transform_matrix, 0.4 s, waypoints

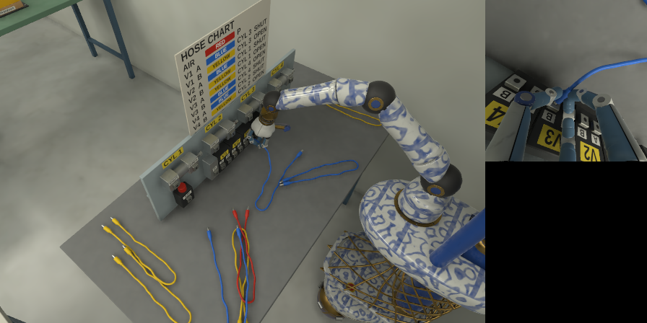R 679 121 65, 23 1 -97, -13 99 -2, 6, tips 0 -15 146, 7 7 144, -4 7 143. Base. Camera 189 832 1042, 38 -48 -79, -78 -62 0
matrix: -0.965 -0.130 0.228 0.679 -0.132 0.991 0.009 0.121 -0.227 -0.022 -0.974 0.065; gripper: 0.006; thumb: 0.000 -0.015 0.146; index: 0.007 0.007 0.144; middle: -0.004 0.007 0.143
base: 0.000 0.000 0.000

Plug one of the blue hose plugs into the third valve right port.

matrix: -0.948 -0.128 0.293 0.688 -0.132 0.991 0.008 0.120 -0.291 -0.031 -0.956 0.066; gripper: 0.012; thumb: 0.000 0.008 0.131; index: -0.014 -0.009 0.127; middle: 0.014 -0.008 0.127
